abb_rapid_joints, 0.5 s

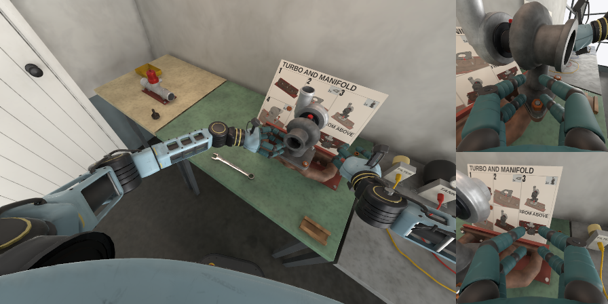R joints 43 80 -75 136 -12 -63 -172, 501 -299 200, 92 -14 -38, -15 -99 0, 18, tips 19 -18 131, 19 17 131, -19 17 131, -19 -17 131. L joints 46 24 -66 77 136 -35 0, 521 -93 176, 15 -98 -14, -99 -15 0, 18, tips 19 18 131, 19 -17 131, -19 -17 131, -19 21 132. Torso joints 803. Base. Head 11 54. Camera 124 13 633, 57 12 -81, 20 -98 0
T_ROB_R: MoveAbsJ [42.8,80.1,-75.1,135.6,-11.7,-63.1,-172.5], vmax, fine, tool0;
T_ROB_R: g_MoveTo 18.4;
T_ROB_R: Set_thumb [18.6,-17.5,130.6];
T_ROB_R: Set_index [18.6,17.1,130.9];
T_ROB_R: Set_middle [-18.6,17.1,130.6];
T_ROB_R: Set_ring [-18.6,-17.1,131.2];
T_ROB_L: MoveAbsJ [45.8,24.4,-65.8,77.3,136.1,-34.9,0.4], vmax, fine, tool0;
T_ROB_L: g_MoveTo 18.4;
T_ROB_L: Set_thumb [18.5,17.7,130.9];
T_ROB_L: Set_index [18.6,-16.9,131.1];
T_ROB_L: Set_middle [-18.6,-17.0,131.0];
T_ROB_L: Set_ring [-18.6,21.2,131.8];
Set_torso [802.5];
Set_base [0.0,0.0,0.0];
Set_head [11.5,54.1];

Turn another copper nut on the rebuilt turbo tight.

T_ROB_R: MoveAbsJ [43.0,79.8,-75.0,135.4,-11.4,-63.1,-172.7], vmax, fine, tool0;
T_ROB_R: g_MoveTo 18.7;
T_ROB_R: Set_index [18.6,17.9,131.1];
T_ROB_R: Set_middle [-18.6,17.3,130.6];
T_ROB_R: Set_ring [-18.6,-17.7,131.1];
T_ROB_L: MoveAbsJ [46.0,27.2,-65.6,77.6,138.5,-36.6,-1.2], vmax, fine, tool0;
T_ROB_L: Set_thumb [18.5,17.8,130.9];
T_ROB_L: Set_index [18.6,-17.4,131.0];
T_ROB_L: Set_middle [-18.6,-17.7,131.1];
T_ROB_L: Set_ring [-18.6,13.2,129.9];
